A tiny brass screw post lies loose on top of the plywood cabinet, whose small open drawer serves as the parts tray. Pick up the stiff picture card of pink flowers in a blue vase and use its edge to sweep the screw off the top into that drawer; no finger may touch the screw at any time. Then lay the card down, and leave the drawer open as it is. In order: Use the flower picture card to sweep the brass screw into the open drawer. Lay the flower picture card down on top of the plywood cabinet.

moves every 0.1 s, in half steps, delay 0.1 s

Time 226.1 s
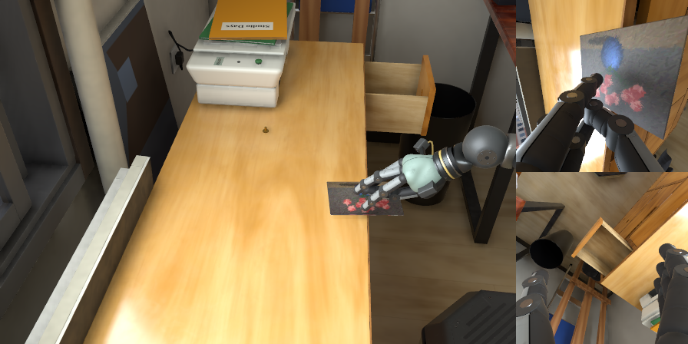C540 R616607579501600500420501440126t500425645i523574647m500574647r477574647e689523565 L558686448425564517563577489000t500474636i523491656m500467655r477494655e622633363

L555500459503510506500
L541500470501506504500m500512499
L525500482
hold
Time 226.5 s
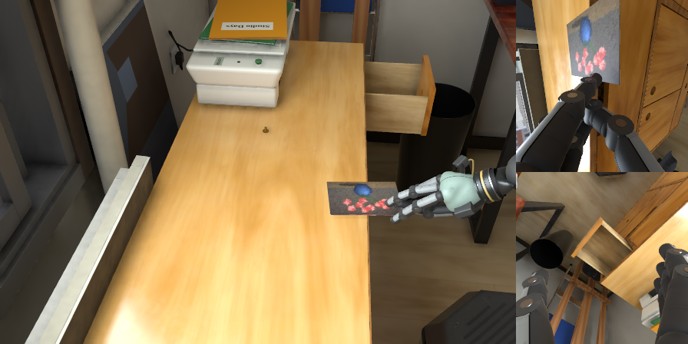C540 R616607579501600500420501440126t500425645i523574647m500574647r477574647e688523565 L571686439425561524559579486000t500474636i523491656m500466656r477491655e623617353

L503500497500502500500
hold
L501500499500500500500t500494494m500511500
Lt500494493m500514499
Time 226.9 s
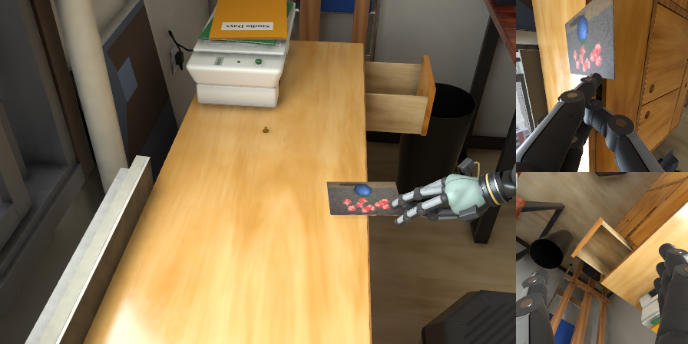C540 R616607579501600500420501440126t500425645i523574647m500574647r477574647e689523565 L572686438425561525559579485000t500474636i523491656m500467656r477491655e622616352

Lt500502500i500494501m500503501r500494501
Lt500523512i500480501m500489500r500482501
Lt500557520i500458498m500475497r500460499
Lt500585513i500450494m500463493r500444492
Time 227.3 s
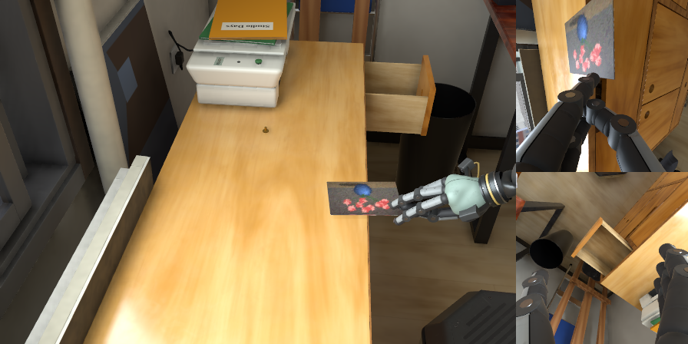C540 R616607579501600500420501440126t500425645i523574647m500574647r477574647e689523565 L572686438425561524559579485000t500479638i523485657m500464656r477485656e623616352

Lt500583498i500455490m500465490r500456491
Lm500479493r500475493
Lt500530491i500485494m500491496r500486495
Lt500515494m500494497
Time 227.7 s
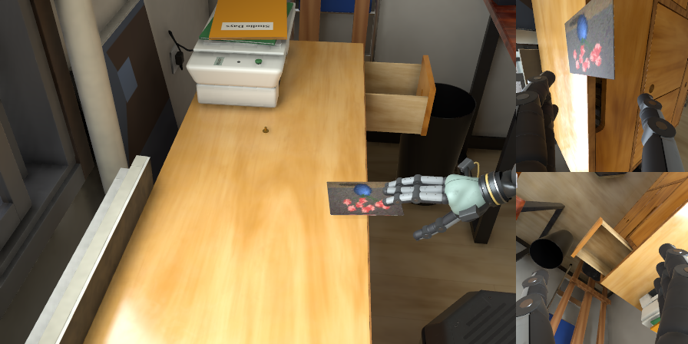C540 R616607579501600500420501440126t500425645i523574647m500574647r477574647e689523565 L572686438425561524559579485118t500563650i523433649m500427649r477433650e623616352

Lt500506498i500498499m500500499r500496498
Lt500499499i500503500m500506500r500503499
L501498501501500501500t500493500i500507500m500508499r500507499
L501500501501502504500t500489500i500510500m500510498r500509500
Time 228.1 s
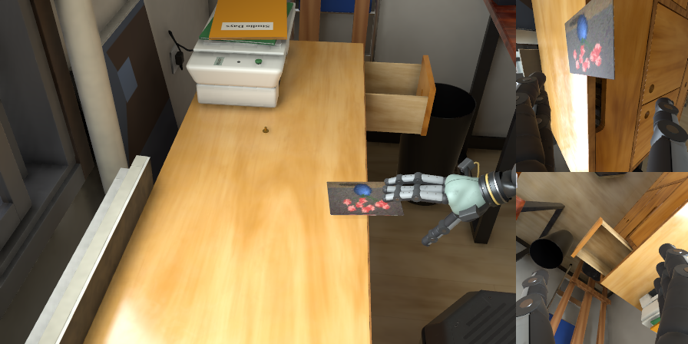C540 R616607579501600500420501440126t500425645i523574647m500574647r477574647e689523565 L572686438425561524559579485126t500576646i523428647m500426649r477428647e623616352

L501502501503504506500t500492499i500510500m500506498r500510500
L501502501504506507500t500492499i500510500m500507499r500510500
L503502503504508507500t500493499i500510499m500508499r500511499
L503504503505508509500t500493499i500510499m500510499r500511499
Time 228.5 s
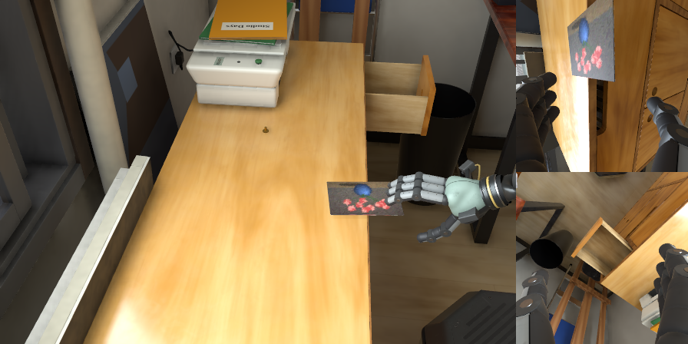C540 R616607579501600500420501440126t500425645i523574647m500574647r477574647e689523565 L572686439423558528556582485109t500564646i523441647m500438647r477440647e622616352

L501504501505508511500t500493500i500511500m500511500r500511500
L500504503505508511500t500492499i500511500m500511500r500511500
L501506504507510513500t500492499i500511500m500511500r500511500
L503506506507512513500t500491500i500511500m500512500r500511500
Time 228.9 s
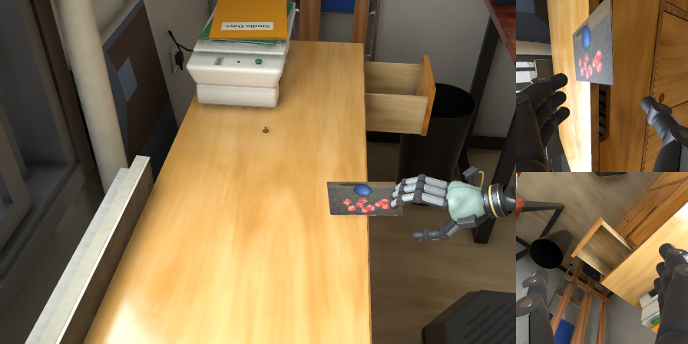C540 R616607579501600500420501440126t500425645i523574647m500574647r477574647e689523565 L571687439421551534549586485088t500556645i523454647m500451646r477454646e620615352

L501506504508512514500t500491500i500511500m500512500r500511500
L501506504508512514500t500490500i500512500m500512500r500512500
L503506506508512514500t500490500i500512500m500512500r500512500
L501504507508512514500t500490500i500512500m500512500r500512500
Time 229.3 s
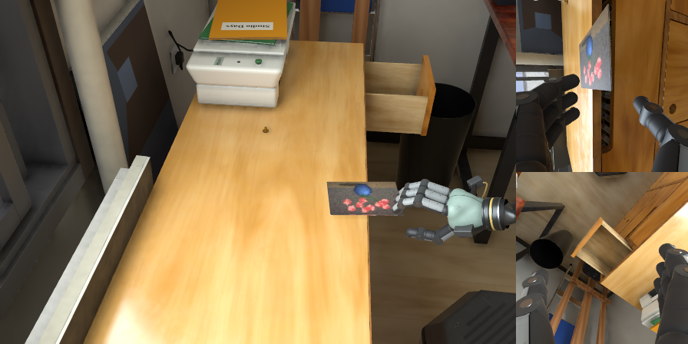C540 R616607579501600500420501440126t500425645i523574647m500574647r477574647e689523565 L571689441420540544538591486064t500547645i523467647m500465646r477467646e618615352

L498506507508512517500t500490500i500512500m500512500r500512500
L498506507508512517500t500489500i500505500m500511500r500506500
L498506507508512514500t500488500i500505500m500505500r500505500
L497506508508512514500t500488500i500504500m500505500r500504500
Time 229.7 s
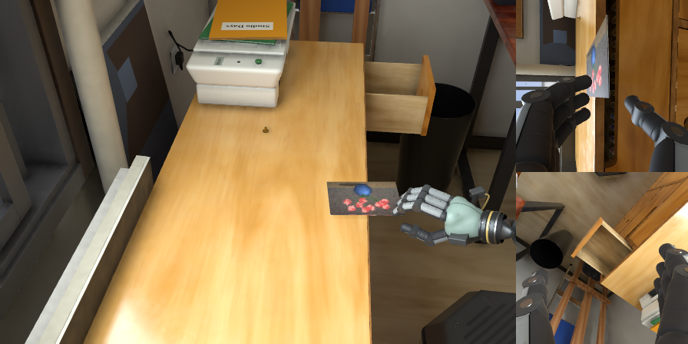C540 R616607579501600500420501440126t500425645i523574647m500574647r477574647e689523565 L571690442420527553526596489039t500535645i523480647m500479647r477480647e618618354

L497504508508512514500t500488500
L497504508508512514500t500496500i500501500m500501500r500501500
L496504507507510513500t500493498i500505499m500505499r500505499
L496504507507510513500t500498500i500501500m500501500r500501500
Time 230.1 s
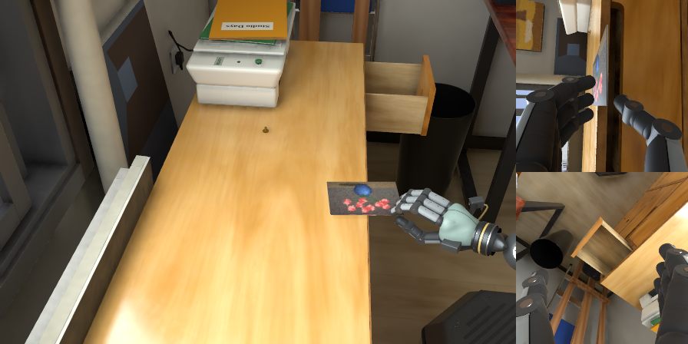C540 R616607579501600500420501440126t500425645i523574647m500574647r477574647e689523565 L570691445423516562515599494023t500523645i523483647m500483647r477483647e617622356

L496502507505510511500t500495500
L496502507505508511500t500493498i500503499m500503499r500502499
L496500507504506510500t500501500i500499500m500499500r500499500
L496500507504506507500t500499500
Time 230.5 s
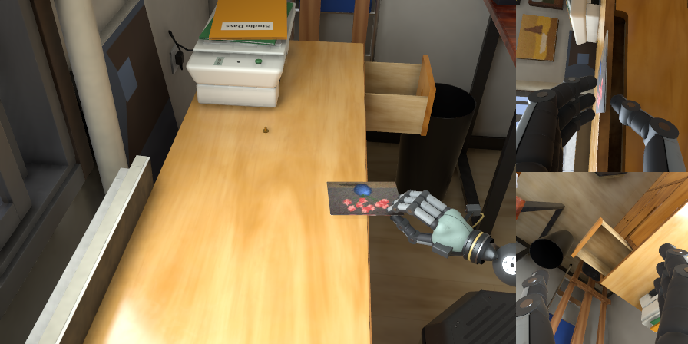C540 R616607579501600500420501440126t500425645i523574647m500574647r477574647e689523565 L568692446426506567506600497016t500519644i523485646m500485646r477485646e617625358

L497500506503506506500t500500501r500498501
L496500504503504506500
L494498505
L497498506
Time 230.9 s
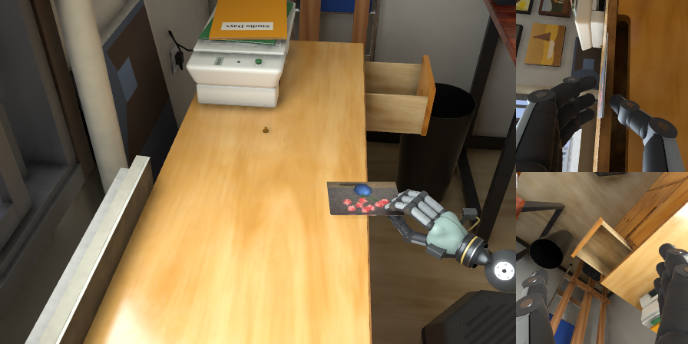C540 R616607579501600500420501440126t500425645i523574647m500574647r477574647e689523565 L567692448429501570501600500016t500518645i523484646m500484646r477484647e616627359

L498498504
L498498504
L497498506
hold
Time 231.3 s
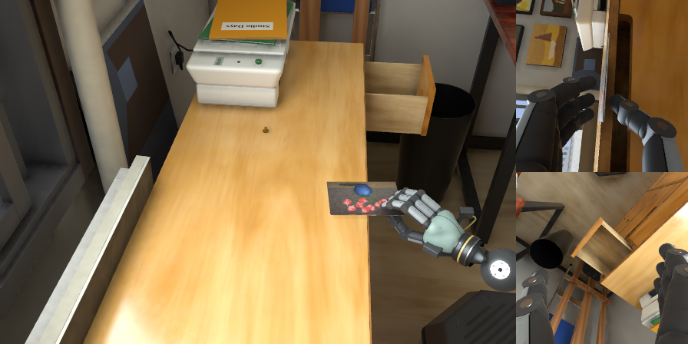C540 R616607579501600500420501440126t500425645i523574647m500574647r477574647e689523565 L566692449429500570500600500016t500518645i523484646m500484646r477484647e615628360

L498498504
hold
L499498501
hold
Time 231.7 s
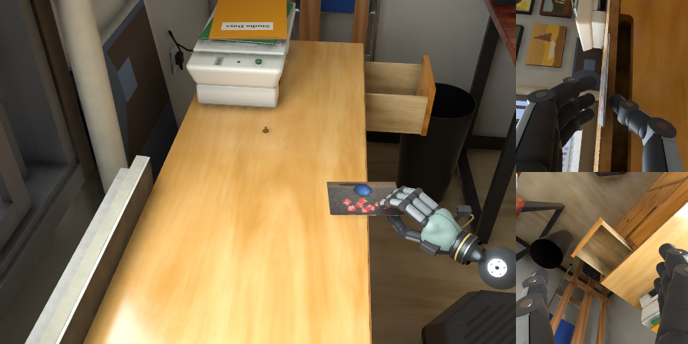C540 R616607579501600500420501440126t500425645i523574647m500574647r477574647e689523565 L565692450429500570500600500016t500518645i523484646m500484646r477484647e615628360

L500500500
Lt500498500i500502500m500501500r500503500
L501498501t500495500i500504500m500504500r500505500
Li500504500r500505500
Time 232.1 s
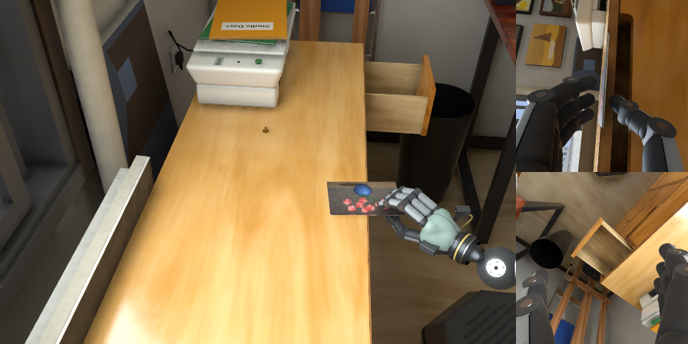C540 R616607579501600500420501440126t500425645i523574647m500574647r477574647e689523565 L565692450429500570500600500016t500517645i523485646m500484646r477484647e615628360

Lt500495500i500504500m500504500r500506500
Lt500495500i500504500m500504500r500506500
Lt500495500i500504500m500504500r500506499
Lt500495500i500505500m500504500r500505499
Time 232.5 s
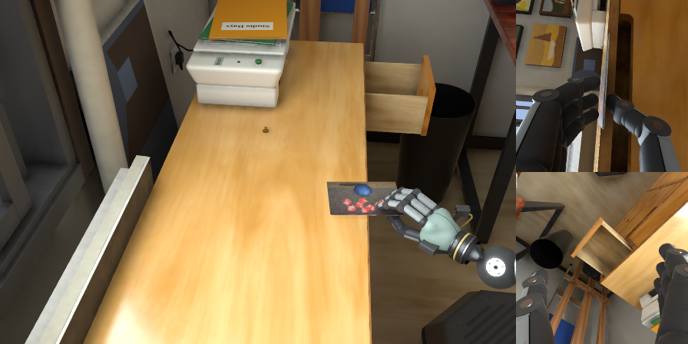C540 R616607579501600500420501440126t500425645i523574647m500574647r477574647e689523565 L565692450429500570500600500006t500512645i523489646m500488646r477491647e615628360

Lt500500501i500505500m500504500r500501500
Lt500501500m500504500
Lt500497499i500501499m500500499r500502499
Lt500487494i500504498m500504498r500507497
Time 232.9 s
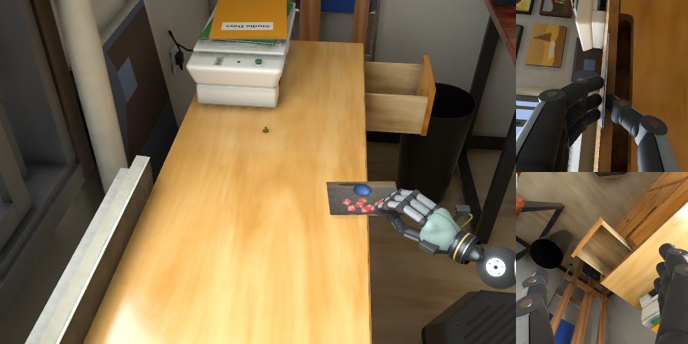C540 R616607579501600500420501440126t500425645i523574647m500574647r477574647e689523565 L565692450429500570500600500000t500511646i523493647m500493647r477493647e615628360

Lt500478489i500508496m500508496r500511495
Lt500475486i500512494m500511495r500514494
Lt500477486i500513494m500511495r500514493
Lm500512495
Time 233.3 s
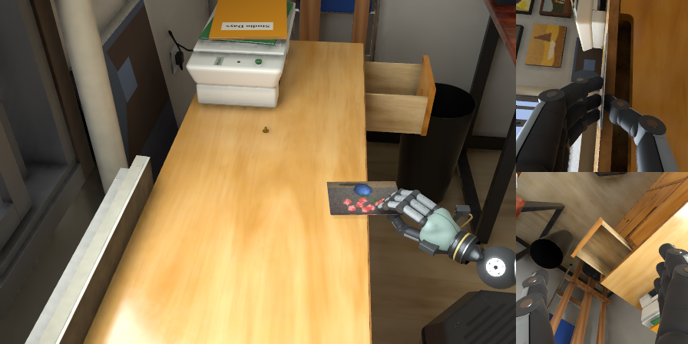C540 R616607579501600500420501440126t500425645i523574647m500574647r477574647e689523565 L565692450429500570500600500000t500507644i523493646m500493646r477494646e615628360

hold
Lt500478487
hold
hold
L501500499
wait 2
L501482501
L500462503e475478488
L490440512
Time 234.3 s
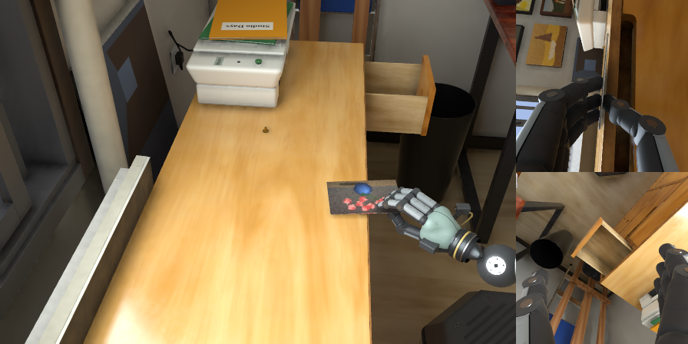C540 R616607579501600500420501440126t500425645i523574647m500574647r477574647e689523565 L564690450429500570500600500000t500507644i523493646m500493646r477494646e614628360

L478426529501502501500
L456426552498506504500
L434434573494510505500
L418454582491516508500
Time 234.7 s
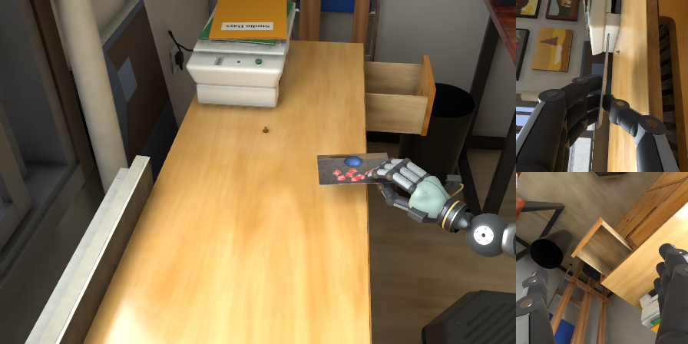C540 R616607579501600500420501440126t500425645i523574647m500574647r477574647e689523565 L557676459431500572499600499000t500507644i523493646m500493646r477494646e604621357

L407470585488524514500
L400482578484534518500
L393486573480542522500
L393492565474548525500
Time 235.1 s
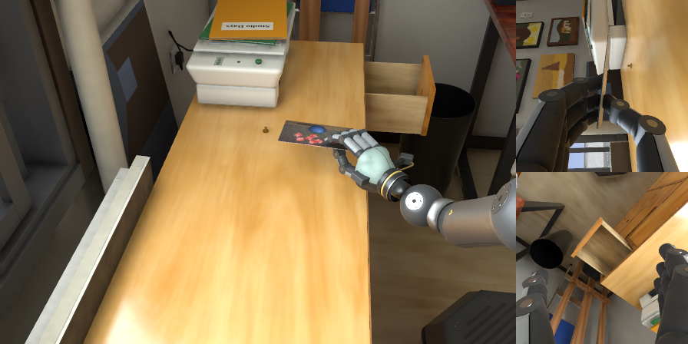C540 R616607579501600500420501440126t500425645i523574647m500574647r477574647e689523565 L536670477448501585486598490000t500507644i523493646m500493646r477494646e582616363

L396494553471552527500
L400494545469554529500
L408494537471552527500
L429494523477542522500
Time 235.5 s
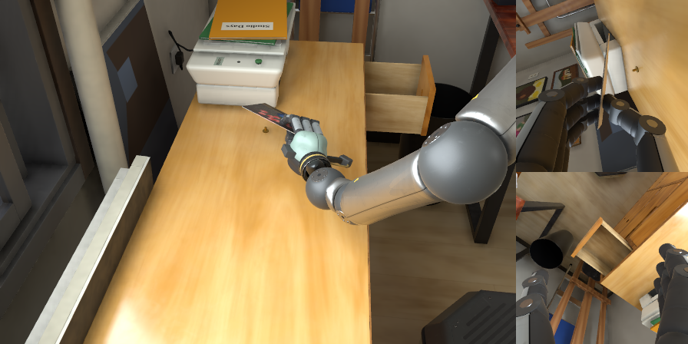C540 R616607579501600500420501440126t500425645i523574647m500574647r477574647e689523565 L513670488482513597460590480000t500507644i523493646m500493646r477494646e561604374

L444494514481534518500
L460498510483530516500
L464496512484526515500
L469496510487522512500
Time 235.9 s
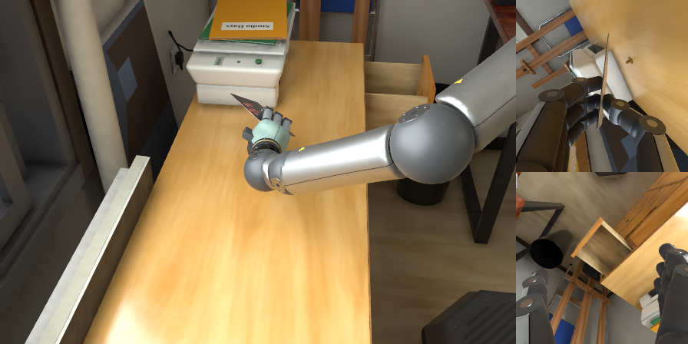C540 R616607579501600500420501440126t500425645i523574647m500574647r477574647e689523565 L501669491505526596443580481000t500507644i523493646m500493646r477494646e554603383

L473498509488520511500
L476498506490520510500
L477496508490518510500
L477496508488518511500
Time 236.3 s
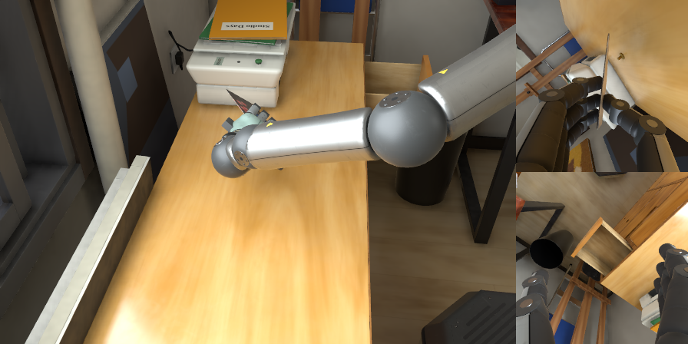C540 R616607579501600500420501440126t500425645i523574647m500574647r477574647e689523565 L495670493517534592435574484000t500507644i523493646m500493646r477494646e548604392

L477496508488518511500
L477494508490518510500
L479494506490520510500
L479494506490520510500i500514493
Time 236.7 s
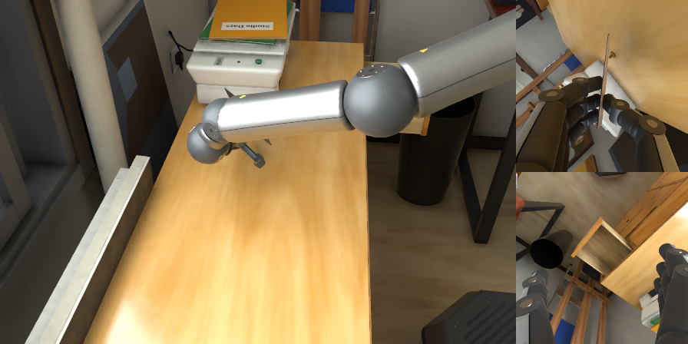C540 R616607579501600500420501440126t500425645i523574647m500574647r477574647e689523565 L489670494527543587428569488000t500507644i523493646m500493646r477494646e542602406

L477492508490518512500
L477492505490518512500
L483492502490516510500
hold
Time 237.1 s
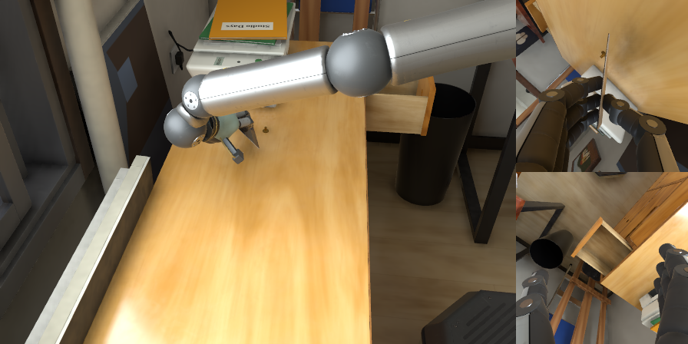C540 R616607579501600500420501440126t500425645i523574647m500574647r477574647e689523565 L483669495534551579422562494000t500507644i523494646m500494646r477494646e537597425

L503498500
hold
hold
hold
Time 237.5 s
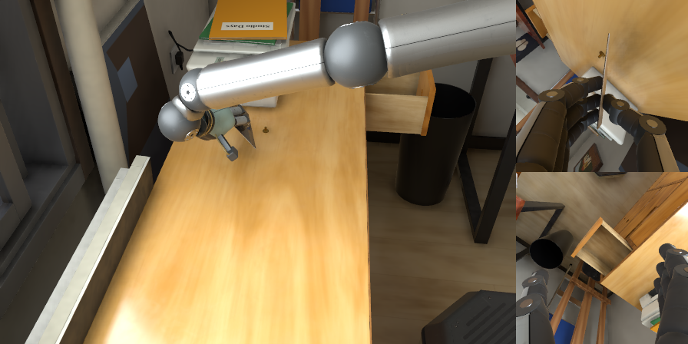C540 R616607579501600500420501440126t500425645i523574647m500574647r477574647e689523565 L483669495535552577421561495000t500507644i523494646m500494646r477494646e537596430

hold
L508496500
hold
R504498499
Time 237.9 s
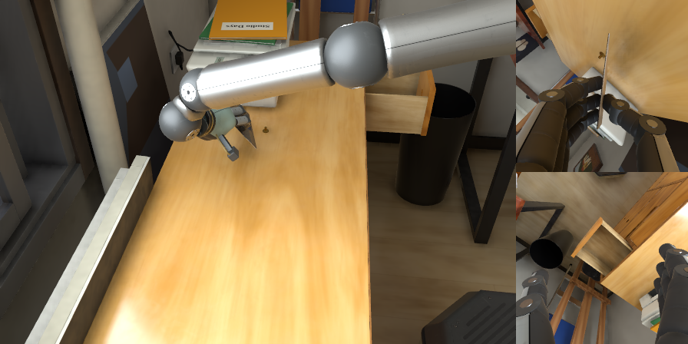C540 R616607579501600500420501440126t500425645i523574647m500574647r477574647e689523565 L483669495535553577421561495000t500507644i523494646m500494646r477494646e537596429

hold
hold
L507508499
L509520497
L513526496501498501500
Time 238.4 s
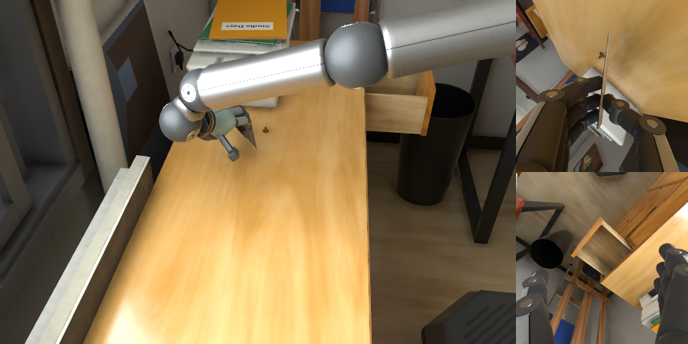C540 R616607579501600500420501440126t500425645i523574647m500574647r477574647e689523565 L483670495535553577421561494000t500507644i523494646m500494646r477494646e537596429

L517526495
L524518497501498501500
L532508502
L535500505500498500500
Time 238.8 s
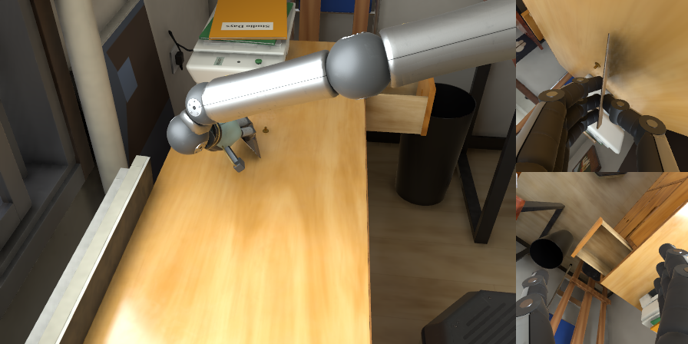C540 R616607579501600500420501440126t500425645i523574647m500574647r477574647e689523565 L486676494534552578421561494000t500507644i523494646m500494646r477494646e538599426

L537498504
L539498504
L544498506500498500500
L554498504500494500500
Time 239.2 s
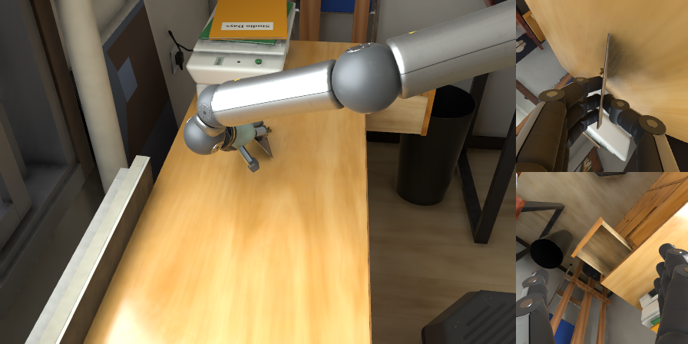C540 R616607579501600500420501440126t500425645i523574647m500574647r477574647e689523565 L493676495534552578421561493000t500507644i523494646m500494646r477494646e539599415

L562498502500488500500
L569498504500480500500
L576496505500472500500
L578496509501468499500
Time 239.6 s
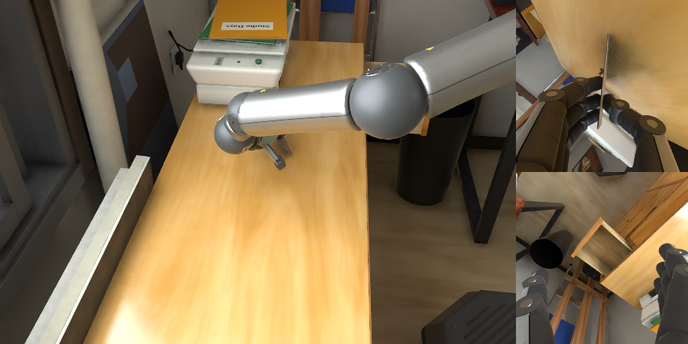C540 R616607579501600500420501440126t500425645i523574647m500574647r477574647e689523565 L505676497526553581422561486000t500507644i523494646m500494646r477494646e544598398

L573496514503466500500
L565496516503466500500
L559496516501466499500
L556498516501466499500
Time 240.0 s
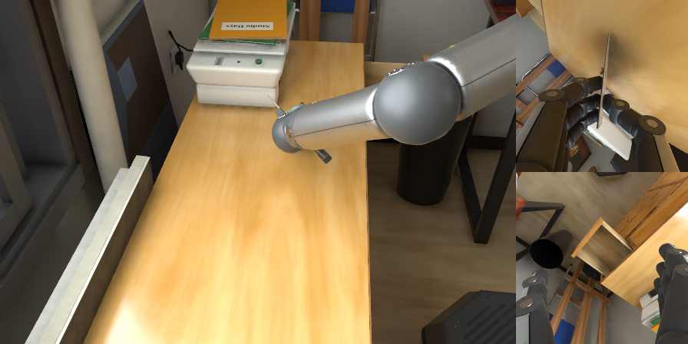C540 R616607579501600500420501440126t500425645i523574647m500574647r477574647e689523565 L520676500506552585427560468000t500507644i523494646m500494646r477494646e548590386

L553498516500466500500
L552498520500466500500
L553498530500466500500
L560498543500466500500
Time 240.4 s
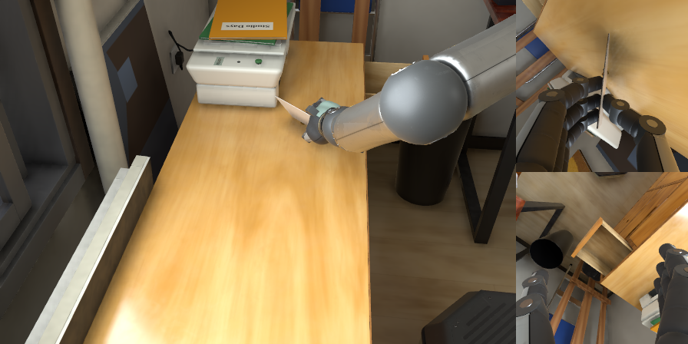C540 R616607579501600500420501440126t500425645i523574647m500574647r477574647e689523565 L530676504484552584438561450000t500507644i523494646m500494646r477494646e549590385

L565498554500466500500
L566498567500470500500
L565498578500474500500e509610565
L561498588500480500500
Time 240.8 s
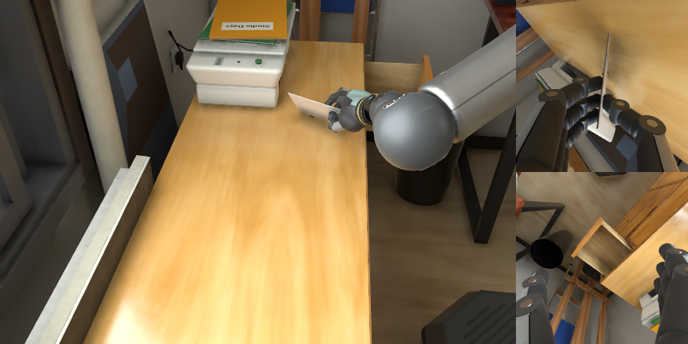C540 R616607579501600500420501440126t500425645i523574647m500574647r477574647e689523565 L543676515465552578452561437000t500507644i523494646m500494646r477494646e550606391

L558498591500486500500
L552498588
L548498584499498501500
L542498576
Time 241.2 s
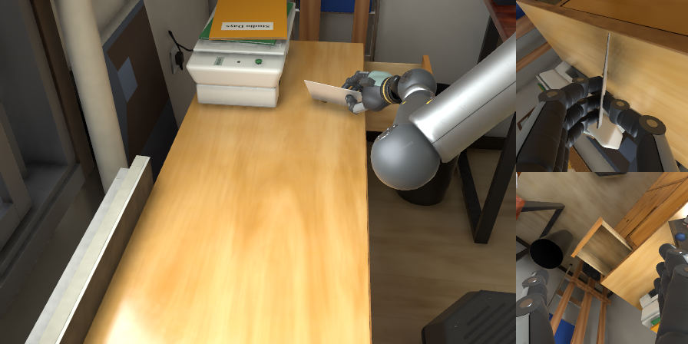C540 R616607579501600500420501440126t500425645i523574647m500574647r477574647e689523565 L555676534457552574459561432000t500507644i523494646m500494646r477494646e555628408

L535498561
L524498543500502500500
L516498529
L510498513t500479488i500515493
